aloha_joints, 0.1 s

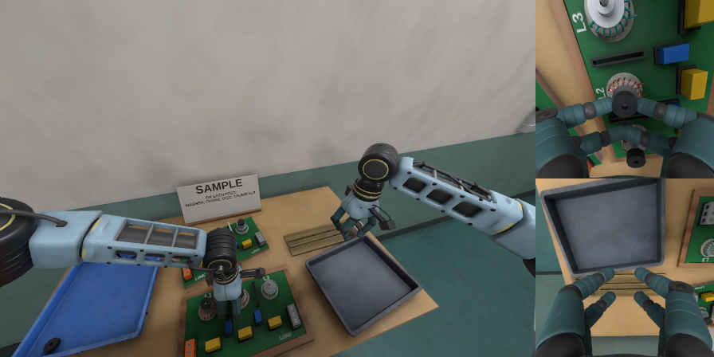R joints 72 72 -64 117 90 -101 -52, 415 -305 176, 0 0 -100, -10 100 0, 24, tips 19 -20 131, 19 20 131, -19 20 131, -19 -21 131. L joints 100 21 -119 113 -91 63 -95, 364 39 35, 0 0 -100, -100 9 0, 18, tips 19 17 108, 19 -17 108, -19 -4 107, -19 5 106. Torso joints 652. Base. Camera 140 -17 588, 80 -15 -58, -19 -98 0
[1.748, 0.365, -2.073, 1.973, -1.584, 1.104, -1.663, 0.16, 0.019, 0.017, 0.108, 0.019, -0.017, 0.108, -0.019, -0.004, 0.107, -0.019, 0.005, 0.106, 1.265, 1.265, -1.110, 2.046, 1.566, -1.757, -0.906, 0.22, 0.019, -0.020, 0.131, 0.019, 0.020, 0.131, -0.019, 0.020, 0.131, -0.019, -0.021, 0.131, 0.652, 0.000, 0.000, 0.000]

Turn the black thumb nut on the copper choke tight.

[1.739, 0.357, -2.063, 1.939, -1.577, 1.111, -2.163, 0.03, 0.019, 0.003, 0.097, 0.019, 0.003, 0.090, -0.019, 0.013, 0.090, -0.019, -0.012, 0.089, 1.265, 1.266, -1.110, 2.047, 1.566, -1.756, -0.907, 0.22, 0.019, -0.020, 0.131, 0.019, 0.021, 0.131, -0.019, 0.020, 0.131, -0.019, -0.021, 0.131, 0.652, 0.000, 0.000, 0.000]
